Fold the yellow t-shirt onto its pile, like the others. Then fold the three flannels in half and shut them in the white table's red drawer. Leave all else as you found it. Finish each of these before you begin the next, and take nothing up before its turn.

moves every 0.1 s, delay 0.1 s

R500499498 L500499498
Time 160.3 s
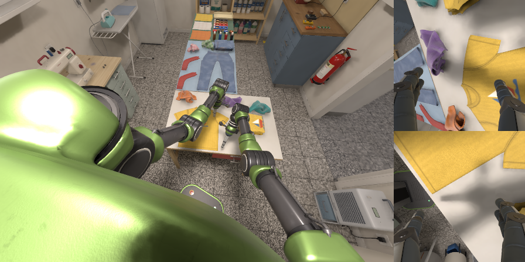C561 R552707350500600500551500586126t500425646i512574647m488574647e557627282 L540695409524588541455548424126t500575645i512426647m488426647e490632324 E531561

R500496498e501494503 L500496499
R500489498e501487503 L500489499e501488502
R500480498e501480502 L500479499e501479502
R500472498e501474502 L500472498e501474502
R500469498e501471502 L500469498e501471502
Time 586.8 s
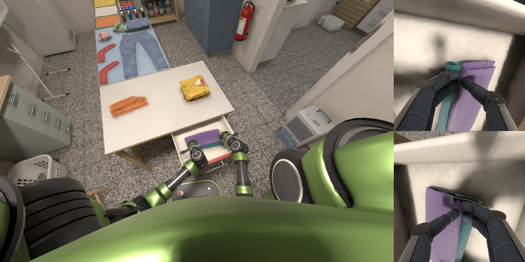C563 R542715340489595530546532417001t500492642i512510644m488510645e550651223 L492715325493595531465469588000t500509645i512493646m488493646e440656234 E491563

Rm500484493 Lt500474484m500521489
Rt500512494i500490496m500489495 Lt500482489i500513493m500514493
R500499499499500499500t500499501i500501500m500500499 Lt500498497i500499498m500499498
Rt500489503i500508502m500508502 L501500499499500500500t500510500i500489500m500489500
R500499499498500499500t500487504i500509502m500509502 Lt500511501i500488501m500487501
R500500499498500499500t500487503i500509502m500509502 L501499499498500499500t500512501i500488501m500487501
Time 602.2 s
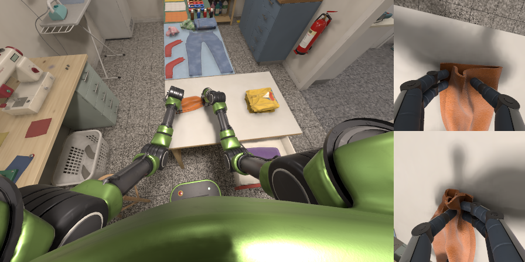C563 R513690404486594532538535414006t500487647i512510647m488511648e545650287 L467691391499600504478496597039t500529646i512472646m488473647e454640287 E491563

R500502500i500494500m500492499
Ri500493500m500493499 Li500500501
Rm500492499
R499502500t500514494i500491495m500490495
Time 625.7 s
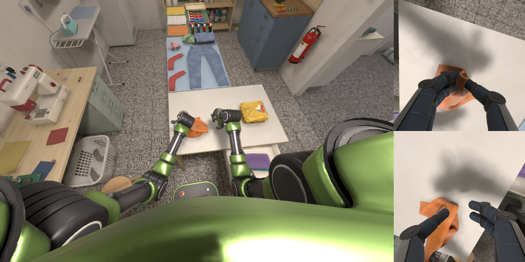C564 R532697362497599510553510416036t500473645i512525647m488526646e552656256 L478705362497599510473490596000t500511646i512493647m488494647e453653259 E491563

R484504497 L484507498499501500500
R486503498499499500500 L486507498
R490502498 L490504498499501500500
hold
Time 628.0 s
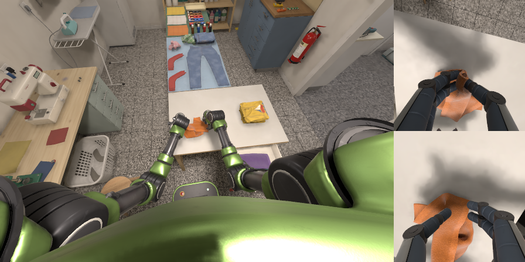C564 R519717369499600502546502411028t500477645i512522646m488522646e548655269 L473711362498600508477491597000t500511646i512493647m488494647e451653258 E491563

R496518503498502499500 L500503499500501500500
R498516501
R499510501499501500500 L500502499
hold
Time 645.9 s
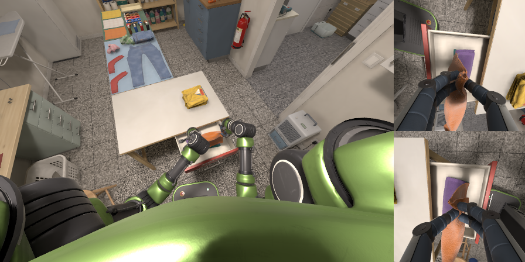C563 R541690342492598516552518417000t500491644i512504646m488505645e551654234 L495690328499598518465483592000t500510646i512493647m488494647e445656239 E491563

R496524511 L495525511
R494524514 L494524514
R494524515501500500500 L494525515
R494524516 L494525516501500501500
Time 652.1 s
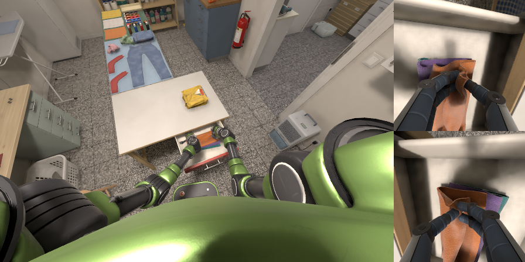C563 R534744363488597522549525417000t500491644i512504646m488504645e552656259 L487744349494597524466475591000t500510646i512493647m488494647e455653255 E491563

R499499504513501504500 L498499506513501504500
R498499504512501504500 L498499505512501504500
R498500504510500503500 L498499506511500503500
R498500505510500503500 L498500505510500503500
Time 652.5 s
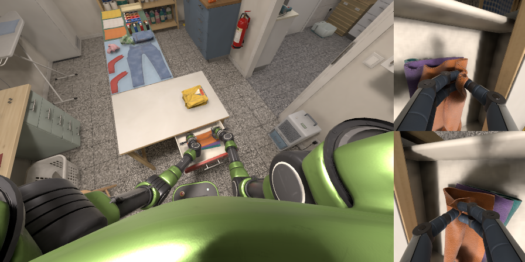C563 R533744365483592535547539421000t500491644i512504646m488504645e552656256 L486744352490592538468461586000t500510646i512493647m488494647e456654255 E491563

R498500505509500503500 L497500506509500503500
R498500505509500503500 L497500506508500503500
R499499505508500503500 L497500505507500503500
R499499503 L498499503505500502500
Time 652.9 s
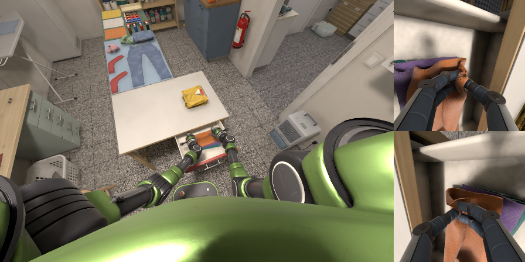C564 R533744367480588544546548425000t500491644i512504646m488504645e552656257 L485744354487587547469452582000t500510646i512493647m488494647e457653256 E491563

hold
hold
hold
hold
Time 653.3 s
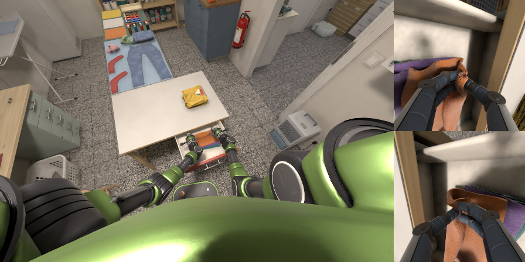C564 R532744368479586547545551427000t500491644i512504646m488504645e552656257 L485744355486586549470449580000t500510646i512493647m488494647e458653257 E491563

R500499498498500499500 L500499498498500499500
R500499498495500498500 L501499497495500498500
R500499497492500497500 L501500496492500497500
R500499496490500496500 L501500495490500496500
R501499496488500496500 L502499495488500495500
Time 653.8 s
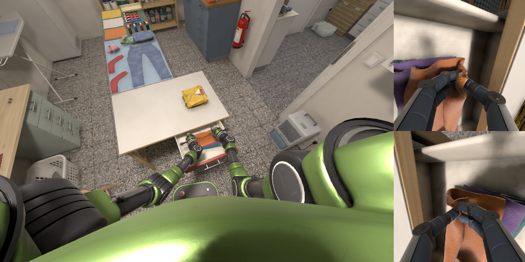C564 R532744367480588543546547425000t500491644i512504646m488504645e552656257 L485744354487588546469453582000t500510646i512493647m488494647e457653256 E491563

R501499496486501495500 L501499494487500495500
R501499496485501494500 L502500494486500495500
R501499497485501494500 L502500495485500495500
R502500496484500494500 L501500496484500494500
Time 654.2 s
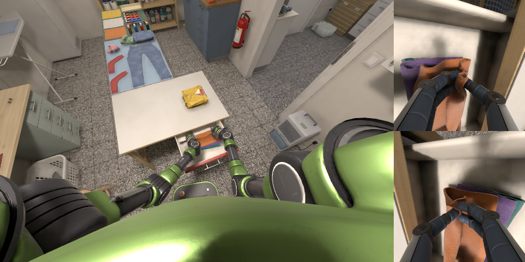C563 R533744366485594530548534419000t500491644i512504646m488504645e552656259 L486744352492594533467466588000t500510646i512493647m488494647e456653256 E491563

R502501496484500494500 L501501496484500494500
R502502497484500494500 L502502496484500494500
R501503497485501494500 L502502496485500494500
R501504498486501495500 L501503497486500495500
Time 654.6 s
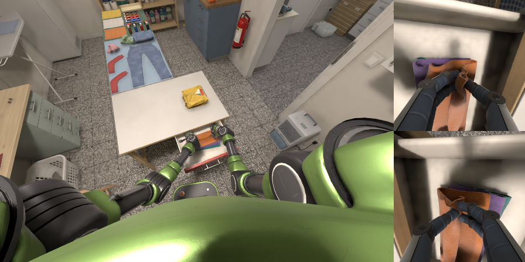C564 R533745365491599514549516415000t500491644i512504646m488504645e551656264 L487745351498599516465484592000t500510646i512493647m488494647e456653259 E491563

R500505498488500496500 L500505498488500495500
R500507499491500497500 L500507499491500497500
R500508499494500498500 L499509499494500498500
R500506499
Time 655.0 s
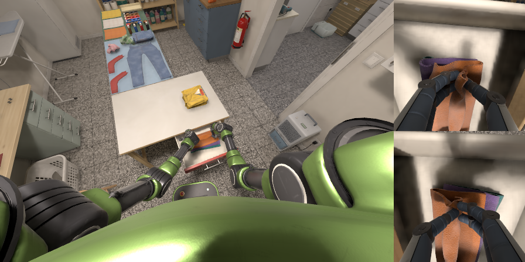C564 R534747364496600500549502413000t500491644i512504646m488504645e551655270 L487746350503600502465499594000t500510645i512493647m488493647e457651263 E491563

hold
hold
hold
hold
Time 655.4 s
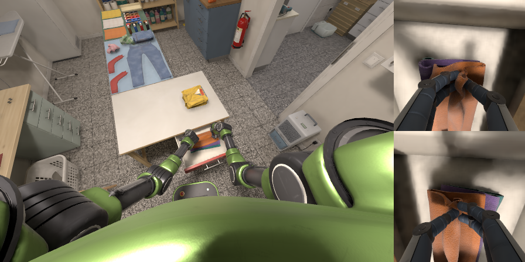C564 R534748364497600497549499413000t500491644i512504646m488504645e550654272 L487748350504600500465502594000t500510645i512493647m488493647e458650265 E491563

L500500499
R499500499 L500501500
R499501499 L500502499
R499502499
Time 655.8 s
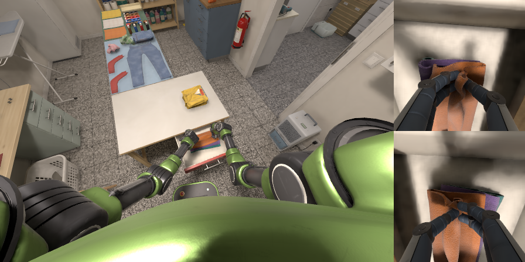C564 R534748364497600497549499413000t500491644i512504646m488504645e551654272 L487748350504600500465502594000t500510645i512493647m488493647e458650265 E491563

L500502499
R500501499
R500501499
hold
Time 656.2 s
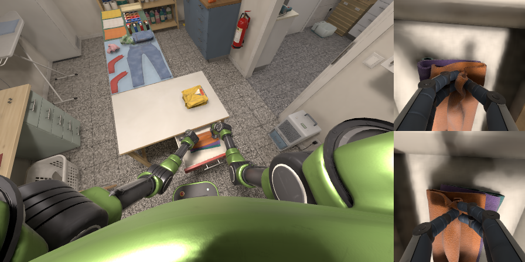C564 R534749364497600497549499413000t500491644i512504646m488504645e550654273 L487749350504600500465502594000t500510645i512493647m488493647e458650266 E491563

hold
L499500499
R500501499
L499501499
hold
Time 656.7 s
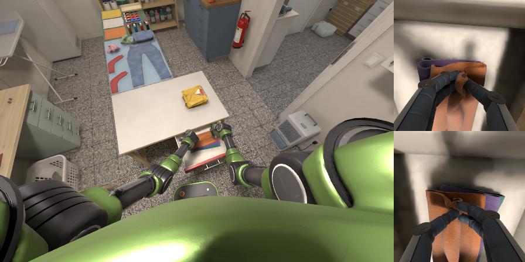C564 R534749364497600497549499413000t500491644i512504646m488504645e550654273 L487749350504600500465502594000t500510645i512493647m488493647e458650266 E491563

hold
hold
R499497501501500500500 L499497501501500500500
R498495503502500500500 L499495502502500500500
R497493504503500500500 L498493504503500501500
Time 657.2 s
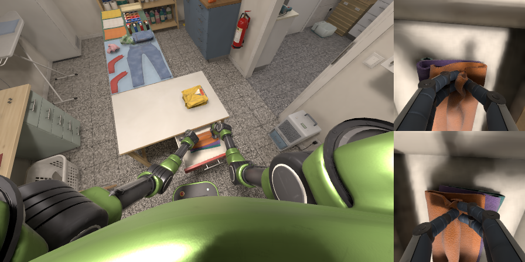C564 R534749364497600498549500413000t500491644i512504646m488504645e550654273 L487749350504600500465501594000t500510645i512493647m488493647e458650266 E491563

R497491505503500501500 L498491504503500501500
R498488505504500501500 L498488504503500501500
R498485504504500501500 L498486503504500501500
R498483503505500501500 L498484503505500502500
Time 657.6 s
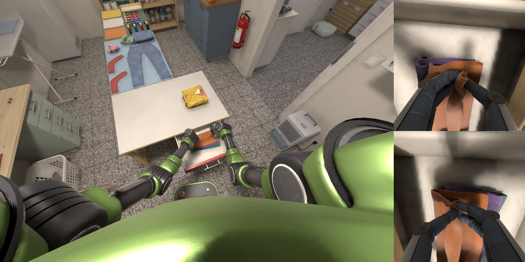C564 R533747366496600501549503413000t500491644i512504646m488504645e550654272 L487746352503600503465498594000t500510645i512493647m488493647e457650265 E491563

R498481502505500501500 L498482502505500502500
R499479500504500501500 L499478502504500501500
R500478499 L499478500
R500483497499500500500 L500482499499500500500
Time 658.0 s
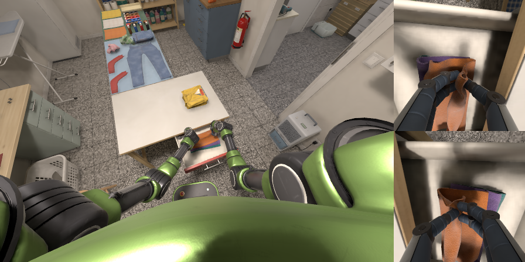C564 R533741367495600506549508413000t500491644i512504646m488504645e551655268 L486741353501600508465493593000t500510645i512493647m488493647e456652261 E491563

R501490496496500499500 L500490498496500499500
R501496495494500498500 L501497496494500498500
R502501494492500497500 L501501495493500497500
R502504492492500497500 L502504492493500497500
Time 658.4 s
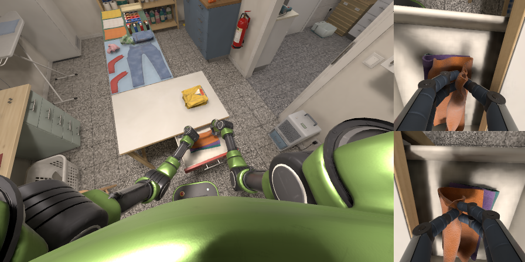C564 R533738366496600502549504413000t500491644i512504646m488504645e551655267 L486738352502600504465497594000t500510645i512493647m488493647e455652260 E491563

R503506491493500497500 L502506491493500497500
R502507491494500498500 L502507491494500498500
R502507492495500498500 L502507492495500498500
R501506494 L502505494
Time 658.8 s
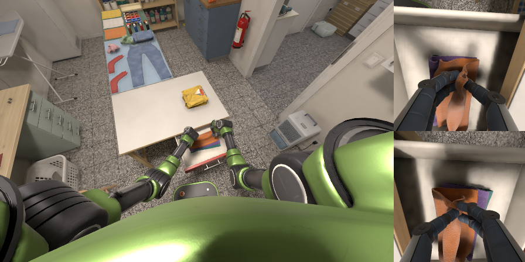C564 R534740363499600494549496413000t500491644i512504646m488504645e551655269 L487740349505600497465505594000t500510645i512493647m488493647e456652262 E491563

L501503496
L500501498499500500500
hold
R500499499
hold
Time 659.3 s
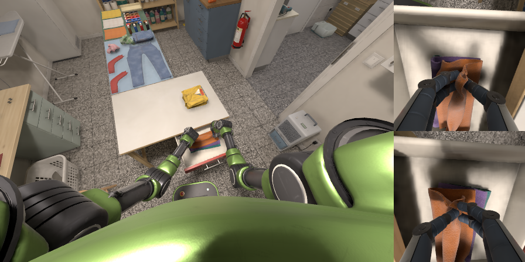C564 R534741362500600492549493413000t500491644i512504646m488504645e551655270 L488741348506600495465507593000t500510645i512493647m488493647e456651262 E491563

L500499498
R501499496499500500500 L501499495
R502499493 L502500492499500499500
R503499489498500500500 L503500489498500499500
R504498488498499499500 L503499487
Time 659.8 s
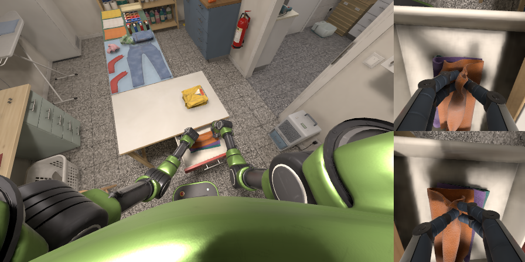C564 R535741361500600491549493413000t500491644i512504646m488504645e551655269 L488741347506600494465508593000t500510645i512493647m488493647e456652262 E491563

R504498488497499499500 L504499486497500499500
R504499488497500499500 L504499486497500499500
R503499490496500499500 L504499488497500499500
R503500492 L503500490497500499500
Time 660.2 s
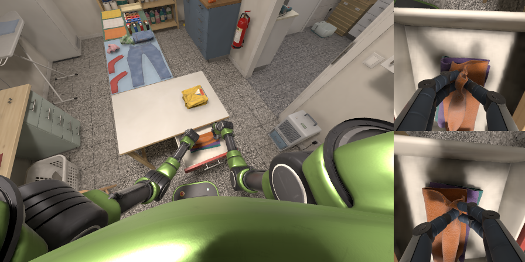C564 R536741357501599488549490414000t500491644i512504646m488504645e551655267 L489741343507599491465511593000t500510645i512493647m488493647e455652260 E491563

R502506495 L502505493497500499500
R501512497 L501509495
R499513500 L500512498500500500500
R498511503502500501500 L499512501502500500500
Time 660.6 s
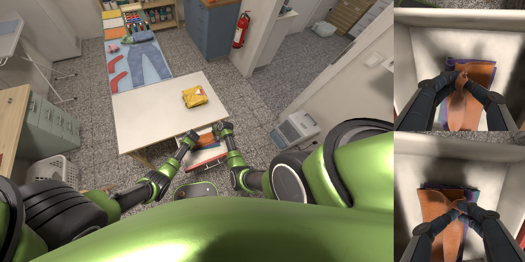C564 R537743356501599486550488414000t500491644i512504646m488504645e551655267 L490743341508599488465514593000t500510645i512493647m488493647e455652260 E491563

R497508507503500501500 L497510505503500501500
R496506510504500502500 L496507509504500501500
R495504512505500502500 L495505512505500502500
R495504512505500502500 L495504513505500502500
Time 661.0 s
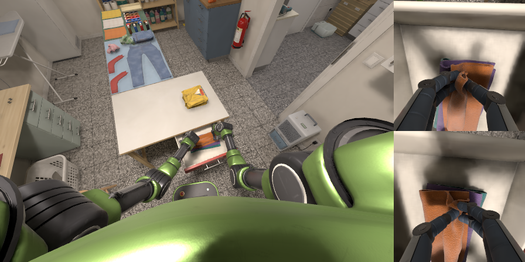C564 R536746358500599489550491414000t500491644i512504646m488504645e551655270 L489746343507599491465510593000t500510645i512493647m488493647e456652261 E491563

R496504510505500501500 L495504511505500502500
R496504509505500501500 L496504509505500501500
R496503508505500501500 L497503508505500501500
R496502507504500501500 L497503507504500501500
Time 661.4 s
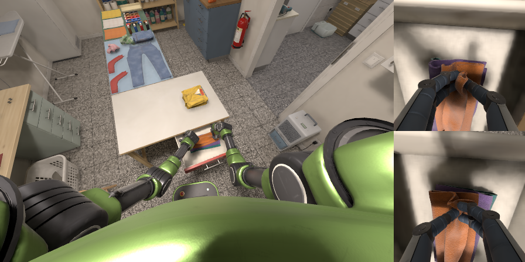C564 R535748362498600495550496413000t500491644i512504646m488504645e551654271 L488748347505600497465505593000t500510645i512493647m488493647e457651263 E491563

R497502506504500501500 L497502506504500502500
R498502505503500501500 L498502505
L498501503
L499501501501500500500
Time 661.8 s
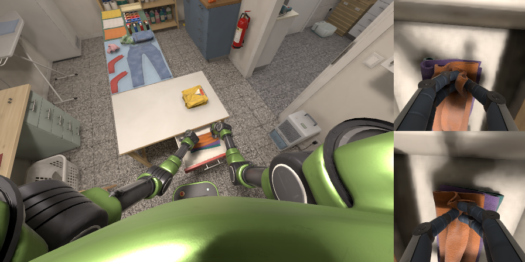C564 R534749364497600498550500413000t500491644i512504646m488504645e550654273 L487748349503600501465501594000t500510645i512493647m488493647e457651265 E491563

L499500500
hold
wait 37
R498494502501500501500 L498495502501500500500
R497489505502499501500 L497489505502500501500
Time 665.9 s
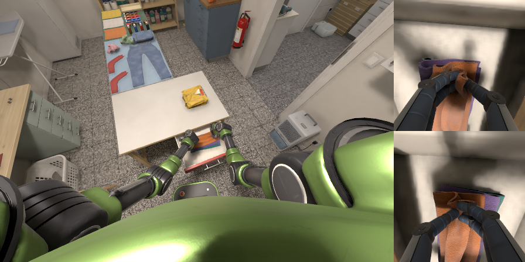C564 R534749365497600499550501413000t500491644i512504646m488504645e550654273 L487749350503600501465500594000t500510645i512493647m488493647e458650265 E491563

R497484507503499501500 L496485507503500501500
R497482507504499501500 L497482507504500501500
R497479506504499501500 L497480506504500501500
R497478505505499501500 L497478505505500502500
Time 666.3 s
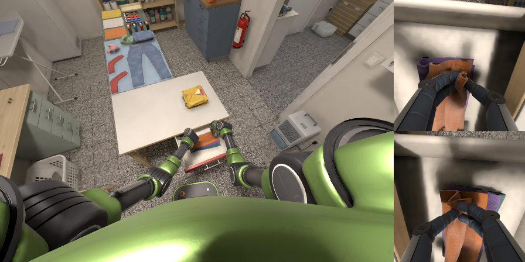C564 R533744367495600502551504414000t500491644i512504646m488504645e551654272 L486744352503600504465497594000t500510645i512493647m488493647e457651263 E491563

R497476503505499501500 L497476504505500502500
R498474502505499502500 L498475503505500502500
R498472502505499502500 L499473502505500502500
R499471500505499502500 L499472500505500502500
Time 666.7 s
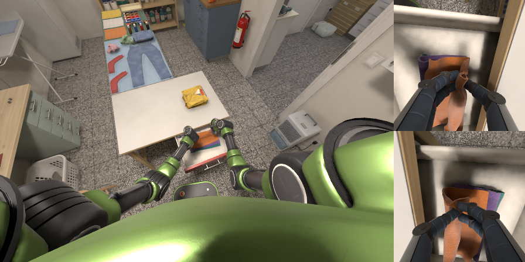C564 R532736369494600507551509415000t500491644i512504646m488504645e551655268 L485737354500600510465491593000t500510645i512493647m488493647e455652260 E491563

R500469498505499501500 L500469499505500501500
R502468495504499501500 L501468496504500501500
R504466489503499501500 L503467490503500501500
R505464483503500501500 L505465485503500501500
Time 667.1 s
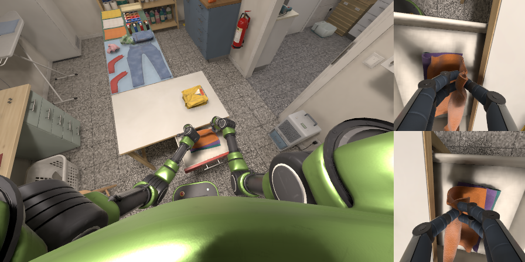C564 R532727368492599512552515416000t500491644i512504646m488504645e551656263 L485727354499599514465486593000t500510645i512493647m488494647e453654255 E491563

R507463478 L507464479
R507461476502500500500 L508462477502500501500
R507460478502499500500 L507461478
R506459481502499500500 L506460480502500500500
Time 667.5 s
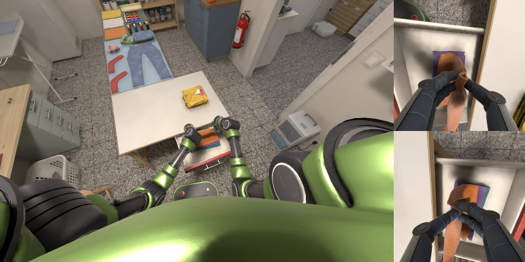C563 R534715362491599515552517416000t500491644i512504646m488504645e552656254 L488716348498599517465483592000t500510645i512493647m488494647e451655249 E491563

R504457484502499501500 L504458483502499500500
R502456486502498501500 L502457485502499500500
R499456489502498500500 L500456488502499501500
R497456490502497500500 L497456490502499501500
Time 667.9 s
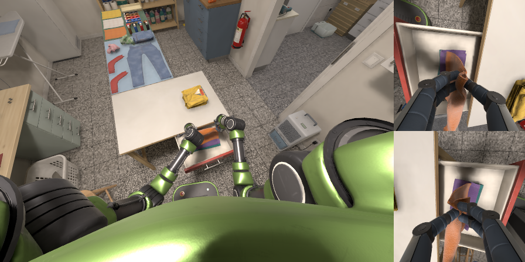C563 R536701358490598517553520418000t500491644i512504646m488504645e552656248 L489702343498598519464481592000t500510646i512493647m488494647e449656244 E491563

R493456494502497500500 L494456493502498501500
R489456497502497500500 L490456496502498500500
R483456501502496500500 L484456500502498500500
R478456503502496500500 L479456502502498500500
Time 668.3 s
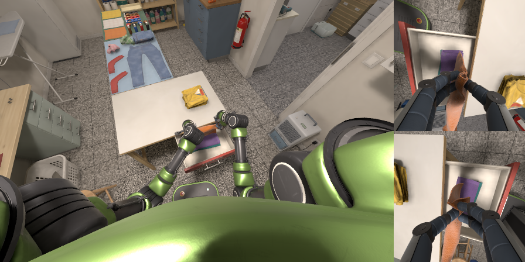C563 R533688356490598519556521420000t500491644i512504646m488504645e552656247 L487689341497598522463479590000t500510646i512493647m488494647e448656243 E491563

R473458505502496500500 L474457504502498500500
R470461505502497500500 L470460506501498500500
R468467506502497500500 L468466506501498500500
R468473506502497500500 L467472507501498500500
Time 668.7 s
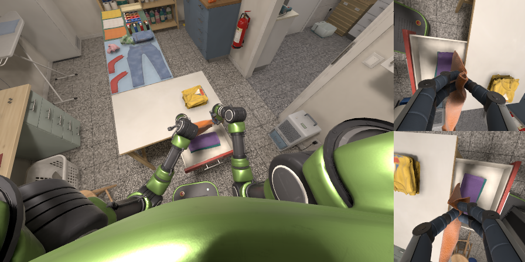C563 R525675358489597521559523423000t500491644i512504646m488504645e552656252 L479675343497597523461478589000t500510646i512493647m488494647e448656244 E491563

R468482506501496500500 L467481506501498500500
R468488506501496500500 L468487505501498500500
R468493505 L468493505501498500500
R467495505501497500500 L468495505501498500500
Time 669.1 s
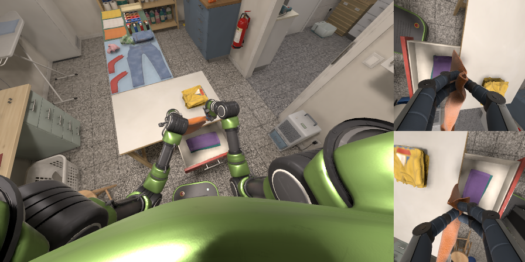C564 R515669360489597522562524425000t500491644i512504646m488504645e551656258 L469669345497597524459477588000t500510646i512493647m488494647e447656244 E491563

R467497505501497499500 L467497505501498501500
R467497505501497499500 L467497505501498500500
R468497505500497500500 L467497505501498500500
R468498505500497500500 L467498505500498500500
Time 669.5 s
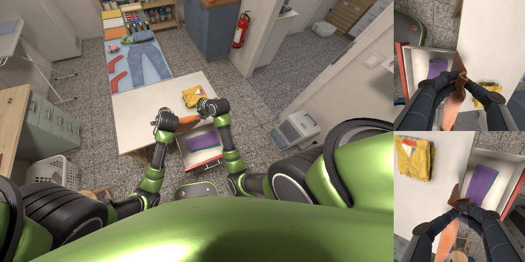C563 R505668362489597522564524427000t500491644i512504646m488504645e549656263 L458668347496597524457476587000t500510646i512493647m488494647e446656243 E491563

R469498505 L468498505
R470499505501498500500 L469499505500498500500
R471498504501498500500 L471499505
R473499504 L472499504
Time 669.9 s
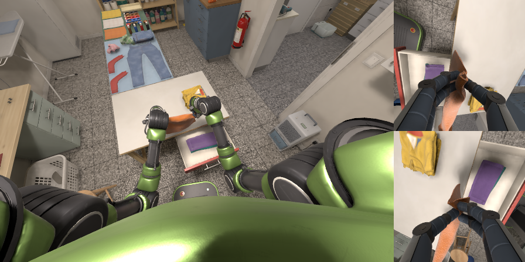C564 R495668364489597522566524429000t500491644i512504646m488504645e546655268 L448668349496597524456477587000t500510646i512493647m488494647e445656244 E491563

R474498504501498500500 L474499504501499500500
R477499503500498500500 L477499503
R484499502 L484499502
hold
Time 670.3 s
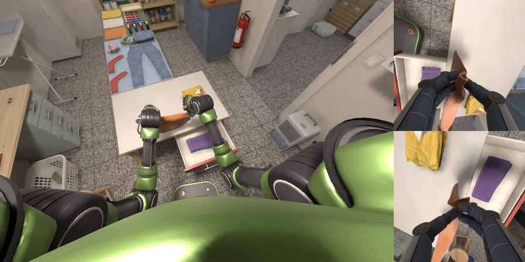C564 R487668365489597522568524430000t500491644i512504646m488504645e543654271 L440668350496597524455476586000t500510645i512493647m488494647e444656244 E491563

R497499499
hold
hold
hold
